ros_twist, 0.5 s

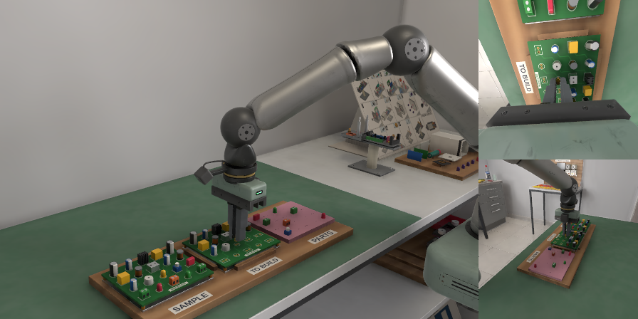R 383 518 910, 0 0 -100, 100 0 0, 8. Camera -306 1200 1397, 67 -67 -32, -70 -72 3

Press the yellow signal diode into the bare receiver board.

twist: {linear: {x: 0.000, y: -0.001, z: -0.010}, angular: {x: 0.00, y: 0.00, z: 0.00}}
gripper: {position: 0.000}
